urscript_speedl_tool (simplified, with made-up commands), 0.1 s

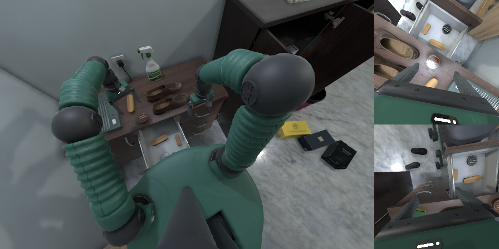R 70 625 359, 0 100 0, -88 0 -47, 110. L -327 622 376, 9 99 -10, -75 0 -66, 104. Camera 1028, 0 92 39, 100 0 0

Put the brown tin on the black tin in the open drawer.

right: speedl(in_tool([0.000, 0.000, 0.000, 0.00, 0.00, 0.00]), a=5)
right: rq_move(0)
left: speedl(in_tool([-0.036, -0.025, 0.209, 0.07, 0.28, -0.45]), a=5)
left: rq_move(14)
